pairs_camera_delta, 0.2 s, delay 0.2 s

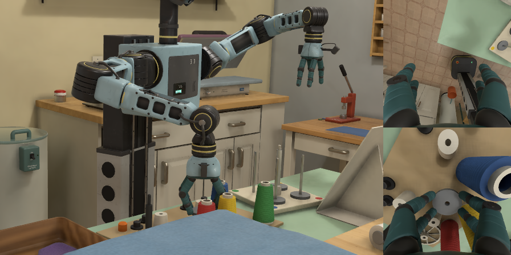R 25 198 1443, -3 98 18, 100 3 2, 41, tips 19 -28 131, 19 29 131, -19 29 131, -19 -29 131. L 410 -160 2014, -3 98 19, -49 15 -86, 112, tips 19 66 131, 19 -66 131, -19 -66 131, -19 66 131. Base. Camera 524, 3 -98 -19

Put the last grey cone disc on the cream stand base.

R: position x=+30 y=-103 z=+27 rotation rx=+0.4 ry=-5.9 rz=-0.8 grip=-15 thumb thumb_x=+0 thumb_y=+3 thumb_z=+0 index index_x=+0 index_y=-5 index_z=-1 middle middle_x=+0 middle_y=-7 middle_z=-1 ring ring_x=+0 ring_y=+7 ring_z=-1 | L: position x=+0 y=+0 z=+0 rotation rx=-0.1 ry=+0.0 rz=-0.1 | base forward=+0 left=+0 turn_left=+0.0
